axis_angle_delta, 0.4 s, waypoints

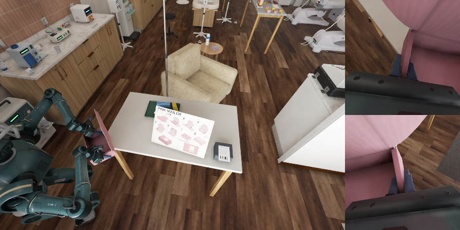R 470 -137 921, 55 -1 -84, -2 -100 0, 9. L 472 93 920, 55 -1 -83, -3 -100 0, 9. Base. Camera 594 -782 1929, 34 55 -76, 85 -53 0

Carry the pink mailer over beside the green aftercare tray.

right position: 0.0 0.0 0.0; rotation: -0.63 0.73 0.26 0.2; gripper: 0.7
left position: 0.0 0.0 0.0; rotation: 0.91 -0.37 -0.18 0.2; gripper: 0.7
base: -0.8 2.0 -0.2
